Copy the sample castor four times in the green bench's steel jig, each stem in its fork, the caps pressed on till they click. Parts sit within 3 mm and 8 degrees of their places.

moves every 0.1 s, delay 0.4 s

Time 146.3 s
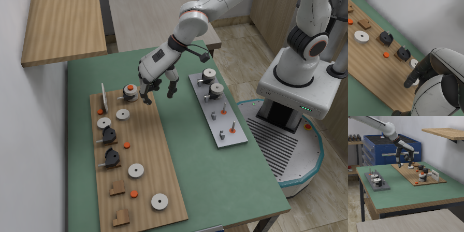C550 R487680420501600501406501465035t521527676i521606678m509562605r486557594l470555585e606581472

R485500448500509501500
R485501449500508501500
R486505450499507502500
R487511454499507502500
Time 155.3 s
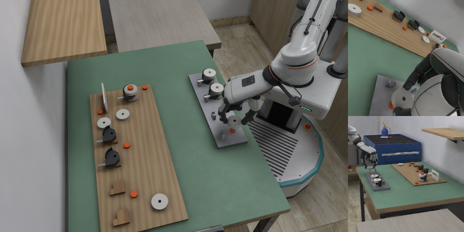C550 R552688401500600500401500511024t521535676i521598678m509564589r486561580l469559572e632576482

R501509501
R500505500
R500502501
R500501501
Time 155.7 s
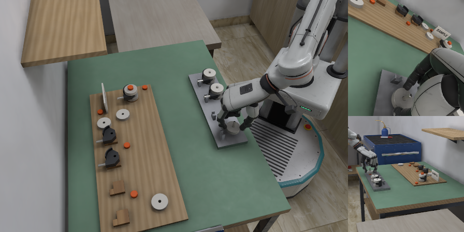C550 R552696401500600501401500511024t521535676i521598678m509564589r486561580l469559572e629576478

hold
hold
hold
Rt501510498i501490498
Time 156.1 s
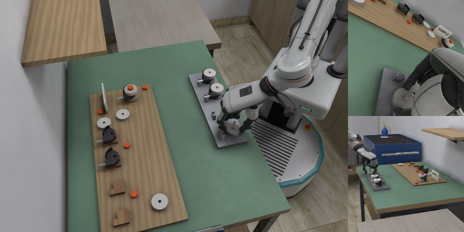C550 R552697401500600500401500511024t521535676i521598678m509564589r486561580l469559572e629576477

Rt500501500i500499500
Rt500499500i500501500
R500499501t500499500i500502500
R500491501t500498500i500502500
R499481500t500498500i500502500
R497469497t500495500i500505500m500499505r500499502l500499502
R492464492m500498510r500500505l500499505
R481469480500499500500i501503500m500498511r500498506l500498505
R469480468m499500509r500495506l501497508
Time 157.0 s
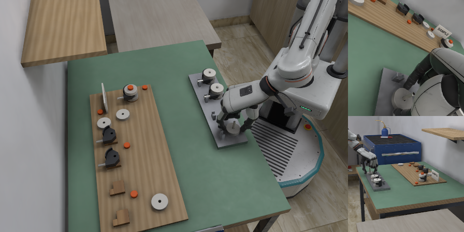C550 R552696401500600500401500511028t521533676i521600678m509564589r486561580l469559572e629576478

R463491462m499500506r500497506
R462497460500499500500r500498505l501498504
R463500460m500500502l501500502
R462500460r500500503l501500502
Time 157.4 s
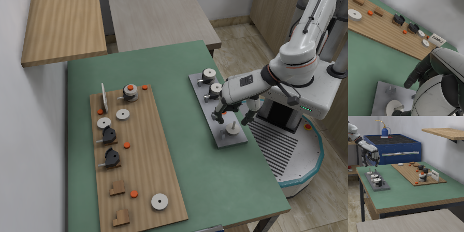C550 R548683397499600500401499510034t521528676i521605678m509561599r486560585l469558577e630576479

R461500460499499501500
R462500460r500501502
R462500460
R461499460498499502500
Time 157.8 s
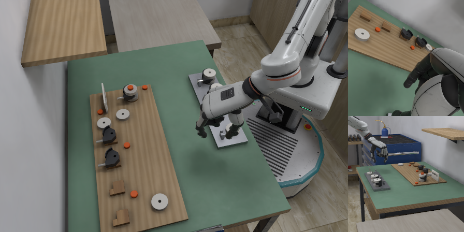C550 R534680382501600501400501509034t521528676i522606678m509561604r486556591l469555583e618579462

R462499460
R463500461
R465505463498499501500
R468509466
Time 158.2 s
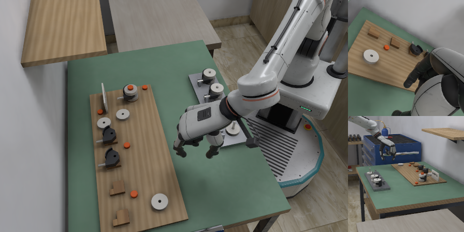C550 R514681363502600502400501508034t521528676i522606678m509561605r486557594l470555585e605589445

R474516473
R480524480499499502500
R488527488
R495522494
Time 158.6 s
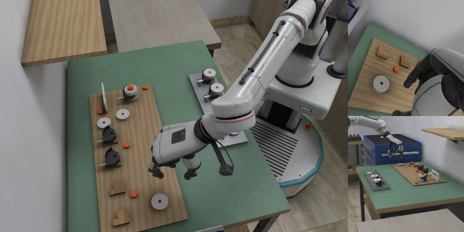C550 R498681346502600501400502507034t521528676i522606678m509561605r486557594l470555585e592605430

R499513498
hold
hold
hold
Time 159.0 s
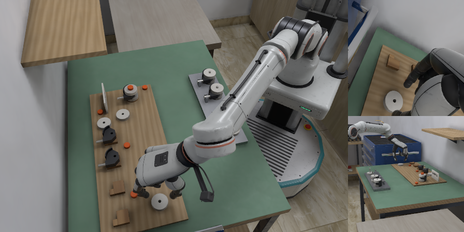C550 R489691337501600502400501506034t521528676i522606678m509561605r486557594l470555585e584621421

hold
hold
hold
hold
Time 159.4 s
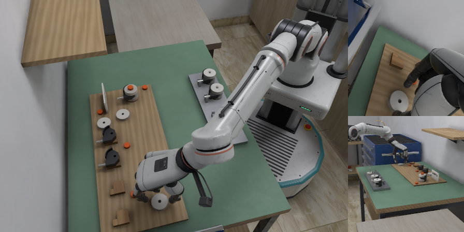C550 R488694336500600501400500506034t521528676i522606678m509561605r486557594l470555585e584621421

hold
R501504502
R502509502
R502510502
R501507501
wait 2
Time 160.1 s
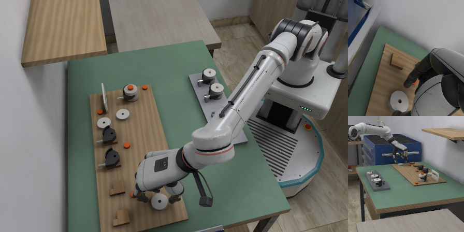C550 R488695336500600500400500506034t521528676i522606678m509561605r486557594l470555585e584621421

hold
R501500500t500505500i499496500
R501501500
Ri500495500
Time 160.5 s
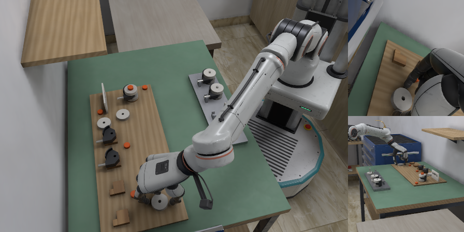C550 R489699336500600500400500506034t521528676i522606678m509561605r486557594l470555585e584621421

Rt500503500i500494500
Rt500503500
Rt500503500i500494500
Rt500503500i500493499
Rt500503500
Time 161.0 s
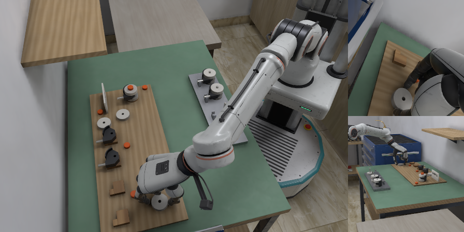C550 R489699336500600500400500506029t521532676i521604678m509561605r486557594l470555585e585621421

Rt501502500i501495499
Rt501509498i502489498m500501497r500501497l500501497
Rt501516496i502482496m500500495r500500496l501500496
R501499501t501518496i502480496r500500496l501501496
R501492501m500500495r500500496l501501496
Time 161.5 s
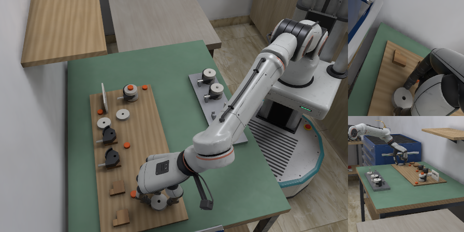C550 R489699336499600500400499506024t521535677i521600678m509561605r486557594l470555585e585621421

R501483502m500500496r500500496l501501496
R502471505m500500496r500501496l500501497
R506464510m500500496r500501496l500501497
R514464521500501500500m500500496r499501496l500501497
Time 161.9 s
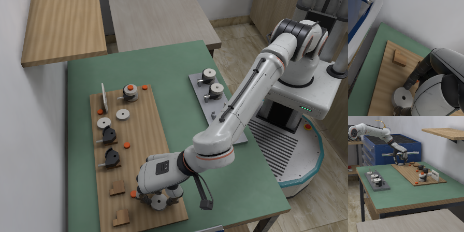C550 R489699336500600500400500506022t521537676i521598678m509561600r486557590l470556581e585621421

R521470532m500500496r499501496l500501497
R525481540m500501497l500501497
R527491544m500501497r500502498l500501498
R529498545
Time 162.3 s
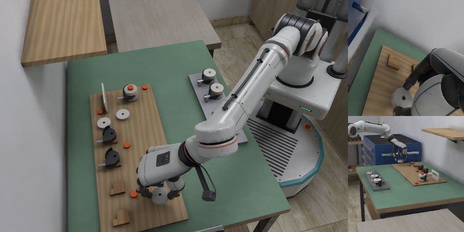C550 R490688338500600500400500506022t521536676i521598678m509562595r486558585l470558576e586616423

R530499545501501499500m500501499r500502499
R530500546
R530499546501501499500
R530499546
